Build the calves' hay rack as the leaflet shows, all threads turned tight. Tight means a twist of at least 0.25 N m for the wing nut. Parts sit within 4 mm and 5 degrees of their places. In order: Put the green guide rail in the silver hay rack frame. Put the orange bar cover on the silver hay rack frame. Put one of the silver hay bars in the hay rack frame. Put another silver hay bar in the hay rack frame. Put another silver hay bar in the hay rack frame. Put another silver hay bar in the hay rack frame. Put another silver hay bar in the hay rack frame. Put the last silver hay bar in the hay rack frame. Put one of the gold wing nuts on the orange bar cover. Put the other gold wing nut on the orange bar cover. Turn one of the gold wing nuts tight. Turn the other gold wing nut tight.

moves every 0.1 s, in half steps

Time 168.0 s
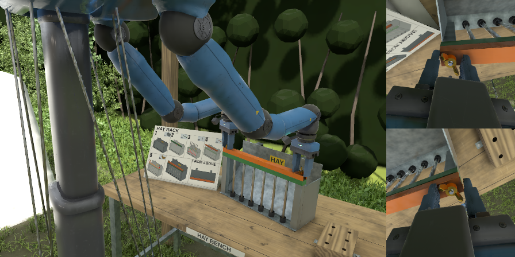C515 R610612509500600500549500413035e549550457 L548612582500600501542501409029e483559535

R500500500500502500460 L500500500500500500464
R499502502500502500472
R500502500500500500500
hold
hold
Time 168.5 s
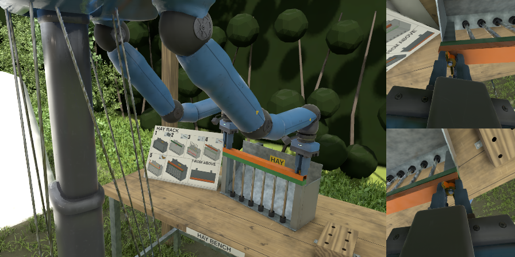C515 R610612509500600500549500413017e549550457 L548612582500600501542501409017e483559535

R500502500500506500500 L500500500500506500500
R500502500500544500500 L500500500500540500500
R500502500500590500500 L500500500500580500500
R500502500500612500500 L500500500500598500500
R500502500500618500500 L500500500500602500500
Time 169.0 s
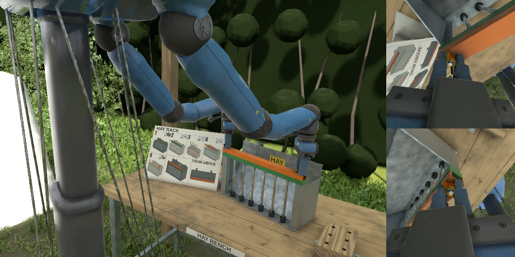C515 R610612509500600500496500400017e549550457 L548612582500600500493500400017e483559536

R500502500500618500500 L500500500500604500500
R500502500500616500500 L500500500500604500500
R500502500500616500500 L500500500500602500500
R500502500500614500500 L500500500500602500500
R498502499500594500500 L500500500500604500500
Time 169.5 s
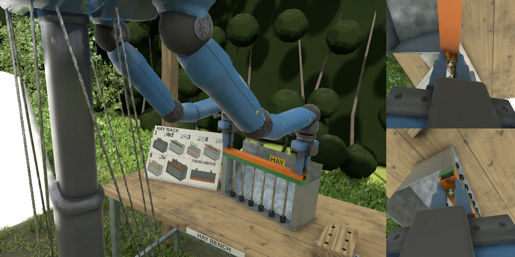C515 R610612509500600500406500465017e549550457 L548612582500600500409500459017e483559536

R498502499500570500500 L500500500500604500500
R498502499499560502500 L500500500500604500500
R498502499499556502500 L500500500500600500500
R498502499500536500500 L500500500500570500500
R498502499500516500500 L500500500500538500500
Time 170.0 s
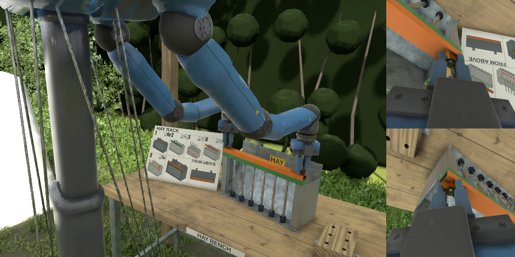C515 R610612509500600500400500505017e549550457 L548612582500600500407500537017e483559536

L500500500500522500500
L500500500500520500500
L500500500500520500500
L500500500500520500500
L500500500500520500500
